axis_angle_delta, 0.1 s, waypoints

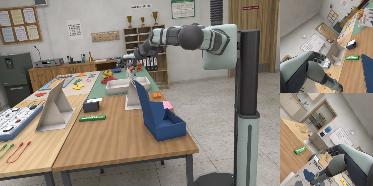R 516 -221 1159, 39 14 -91, 86 31 41, 81, tips 12 -10 103, 18 90 104, 4 89 105, -10 90 102. L 516 215 1159, 39 -14 -91, -85 32 -42, 81, tips 13 11 103, 18 -89 104, 4 -90 105, -11 -90 102. Base. Camera 154 1329 1355, 26 -93 -27, -97 -24 -10

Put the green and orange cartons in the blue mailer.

right position: 0.0 -0.1 0.0; rotation: 0.95 0.27 0.12 0.1; thumb: 0.0 0.1 0.0; index: 0.1 0.0 0.0; middle: 0.0 0.0 0.0; ring: 0.0 0.0 0.0
left position: 0.0 -0.1 0.0; rotation: 0.51 0.61 -0.61 0.3; thumb: 0.0 0.0 0.0; index: 0.0 0.0 0.0; middle: 0.0 0.0 0.0; ring: 0.0 -0.1 0.0
base: 5.0 -0.6 -5.4
